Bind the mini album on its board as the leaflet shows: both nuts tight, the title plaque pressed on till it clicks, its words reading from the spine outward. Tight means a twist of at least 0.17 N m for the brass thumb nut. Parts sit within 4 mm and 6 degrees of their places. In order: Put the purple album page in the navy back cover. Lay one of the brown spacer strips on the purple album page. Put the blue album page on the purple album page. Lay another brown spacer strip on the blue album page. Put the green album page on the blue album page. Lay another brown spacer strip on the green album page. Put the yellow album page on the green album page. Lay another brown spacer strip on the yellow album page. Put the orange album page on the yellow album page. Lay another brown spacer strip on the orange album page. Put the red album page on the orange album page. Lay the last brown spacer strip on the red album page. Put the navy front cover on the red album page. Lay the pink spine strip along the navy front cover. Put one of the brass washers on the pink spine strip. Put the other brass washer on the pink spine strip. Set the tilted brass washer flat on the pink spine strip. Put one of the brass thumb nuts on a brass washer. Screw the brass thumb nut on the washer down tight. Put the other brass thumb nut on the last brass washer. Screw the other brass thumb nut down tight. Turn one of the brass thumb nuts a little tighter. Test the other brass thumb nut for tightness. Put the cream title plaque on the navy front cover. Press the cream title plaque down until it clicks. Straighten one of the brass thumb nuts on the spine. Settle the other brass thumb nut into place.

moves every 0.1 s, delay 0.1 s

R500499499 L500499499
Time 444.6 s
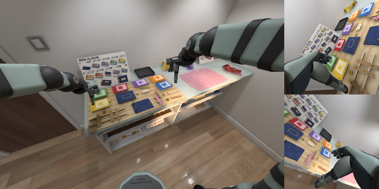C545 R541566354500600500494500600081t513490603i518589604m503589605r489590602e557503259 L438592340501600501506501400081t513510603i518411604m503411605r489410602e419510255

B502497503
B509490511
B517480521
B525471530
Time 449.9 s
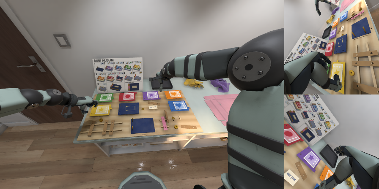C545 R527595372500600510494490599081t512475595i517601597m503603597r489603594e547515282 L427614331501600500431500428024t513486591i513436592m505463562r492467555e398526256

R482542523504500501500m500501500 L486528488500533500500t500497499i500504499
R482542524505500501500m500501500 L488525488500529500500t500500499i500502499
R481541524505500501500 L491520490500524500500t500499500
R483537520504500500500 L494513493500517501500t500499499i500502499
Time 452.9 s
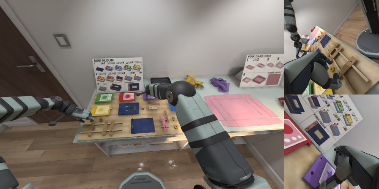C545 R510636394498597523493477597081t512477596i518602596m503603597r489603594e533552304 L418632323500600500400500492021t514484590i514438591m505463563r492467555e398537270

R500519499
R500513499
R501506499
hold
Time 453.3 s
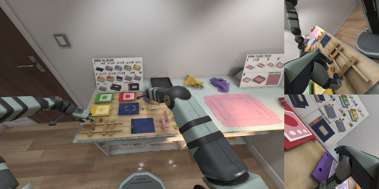C545 R509643394498597522493478597081t512477596i518602596m503603597r489603594e533559305 L418632323500600500400500492021t514484590i514438591m505463563r492467555e398537270

hold
hold
R501501499
R501502499
R501503499
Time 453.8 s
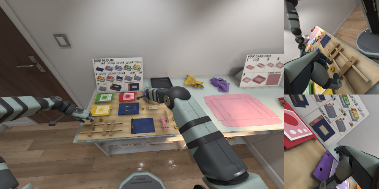C545 R509644394498597522493477597081t512477596i518602596m503603597r489603594e533560306 L418632323500600500400500492021t514484590i514438591m505463563r492467555e398537270

R501503499
R501503498
R501499498
hold
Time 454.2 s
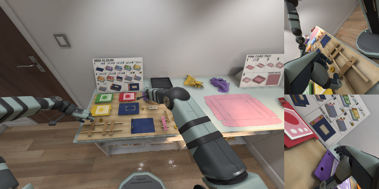C545 R509645394498597522493478597081t512477595i518602596m503603597r489603594e533561306 L418632323500600500400500492021t514484590i514438591m505463563r492467555e398537270

hold
hold
R501499499
hold
R503499499t501499500
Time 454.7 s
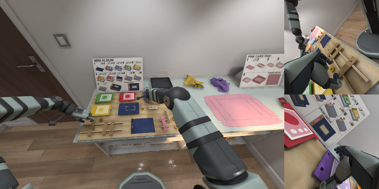C545 R509645394498597522493478597081t512477595i518602596m503603597r489603594e533560306 L418632323500600500400500492021t514484590i514438591m505463563r492467555e398537270

R506499498
R510499497
R514499496
R516499496
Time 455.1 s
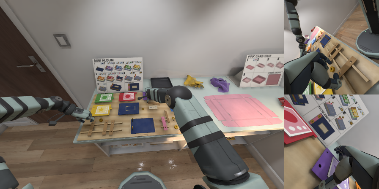C545 R512644393498597522493478597081t514476595i518602596m503603597r489603594e534559306 L418632323500600500400500492021t514484590i514438591m505463563r492467555e398537270

R516499496t499501500
R516499495
R516499496
R515499496
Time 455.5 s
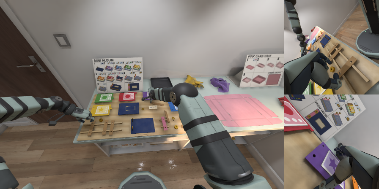C545 R518644392498597522493478597081t513476596i518602596m503603597r489603594e538556306 L418632323500600500400500492021t514484590i514438591m505463563r492467555e398537270

R513500496
R511499497
R509499497
R506499498
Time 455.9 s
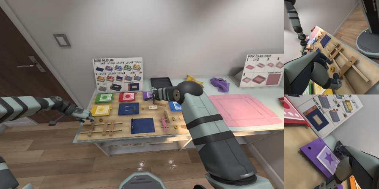C545 R523644391498597523493477597081t513477596i518602596m503603597r489603594e541554306 L418632323500600500400500492021t514484590i514438591m505463563r492467555e398537270

hold
hold
hold
R500495499
R498490500499500500500
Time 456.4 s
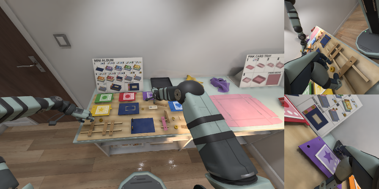C545 R525644391498597522493477597081t513477596i518602596m503603597r489603594e541554307 L418632323500600500400500492021t514484590i514438591m505463563r492467555e398537270

R492485504495500500500
R487482507491500500500
R488484507490500499500
R490489506491500499500
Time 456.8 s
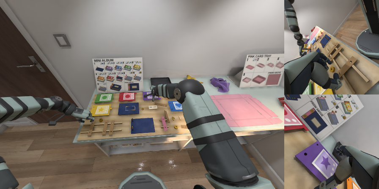C545 R521639392499599515493485599081t513477596i518602596m503603597r489603594e540552306 L418632323500600500400500492021t514484590i514438591m505463563r492467555e398537270

R493493504494500500500
R496495502496500500500
R498496501497500500500
R499497500498500500500
